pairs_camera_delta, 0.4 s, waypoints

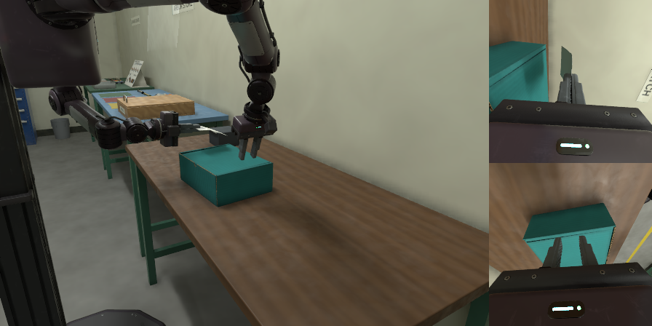R 10 -26 958, -16 79 59, -88 16 -45, 28. L -167 -121 1143, 85 -9 53, 8 -96 -28, 0. Base. Camera 446, 0 -94 -33

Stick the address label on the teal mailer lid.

R: position x=+0 y=+0 z=+0 rotation rx=-0.1 ry=+0.0 rz=+0.0 | L: position x=+21 y=+17 z=-43 rotation rx=+0.1 ry=-1.1 rz=-0.2 grip=+2 | base forward=+0 left=+0 turn_left=+0.0
